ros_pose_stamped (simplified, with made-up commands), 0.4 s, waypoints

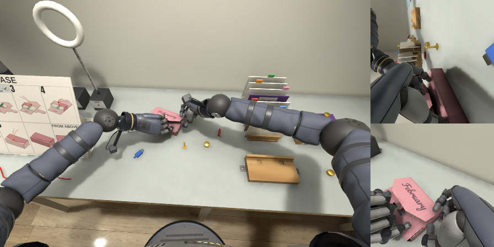R 555 2 842, -14 49 -86, 99 13 -9, 14, tips 17 26 106, 17 67 108, 6 44 74, -10 40 66, -21 39 59. L 536 82 844, 68 -31 -66, 40 91 -1, 52, tips 12 -1 125, 13 -92 125, 6 -43 73, -10 -41 65, -22 -39 59. Base. Camera 122 -2 1410, 59 -2 -81, -3 -100 0
right_pose: {position: {x: 0.5550, y: 0.0025, z: 0.8423}, orientation: {x: -0.644, y: -0.719, z: -0.139, w: 0.222}}
right_gripper: {position: 0.0139}
right_thumb: {thumb_x: 0.0173, thumb_y: 0.0264, thumb_z: 0.1060}
right_index: {index_x: 0.0172, index_y: 0.0672, index_z: 0.1078}
right_middle: {middle_x: 0.0062, middle_y: 0.0436, middle_z: 0.0741}
right_ring: {ring_x: -0.0097, ring_y: 0.0401, ring_z: 0.0661}
right_little: {little_x: -0.0211, little_y: 0.0391, little_z: 0.0594}
left_pose: {position: {x: 0.5362, y: 0.0821, z: 0.8442}, orientation: {x: 0.187, y: 0.892, z: -0.089, w: 0.401}}
left_gripper: {position: 0.0522}
left_thumb: {thumb_x: 0.0117, thumb_y: -0.0007, thumb_z: 0.1248}
left_index: {index_x: 0.0134, index_y: -0.0924, index_z: 0.1252}
left_middle: {middle_x: 0.0062, middle_y: -0.0435, middle_z: 0.0728}
left_ring: {ring_x: -0.0099, ring_y: -0.0408, ring_z: 0.0646}
left_little: {little_x: -0.0216, little_y: -0.0394, little_z: 0.0585}
base: {forward: 0.0000, left: 0.0000, turn_left: 0.000}

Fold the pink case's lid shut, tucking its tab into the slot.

right_pose: {position: {x: 0.5551, y: 0.0036, z: 0.8378}, orientation: {x: -0.644, y: -0.719, z: -0.138, w: 0.222}}
right_gripper: {position: 0.0137}
right_thumb: {thumb_x: 0.0172, thumb_y: 0.0263, thumb_z: 0.1061}
right_index: {index_x: 0.0165, index_y: 0.0679, index_z: 0.1088}
right_middle: {middle_x: 0.0062, middle_y: 0.0436, middle_z: 0.0742}
right_ring: {ring_x: -0.0097, ring_y: 0.0401, ring_z: 0.0662}
right_little: {little_x: -0.0209, little_y: 0.0392, little_z: 0.0595}
left_pose: {position: {x: 0.5390, y: 0.0820, z: 0.8400}, orientation: {x: 0.186, y: 0.894, z: -0.088, w: 0.397}}
left_gripper: {position: 0.0516}
left_thumb: {thumb_x: 0.0154, thumb_y: -0.0004, thumb_z: 0.1250}
left_index: {index_x: 0.0147, index_y: -0.0928, index_z: 0.1253}
left_middle: {middle_x: 0.0063, middle_y: -0.0435, middle_z: 0.0722}
left_ring: {ring_x: -0.0099, ring_y: -0.0408, ring_z: 0.0643}
left_little: {little_x: -0.0214, little_y: -0.0395, little_z: 0.0586}
base: {forward: 0.0000, left: 0.0000, turn_left: 0.001}
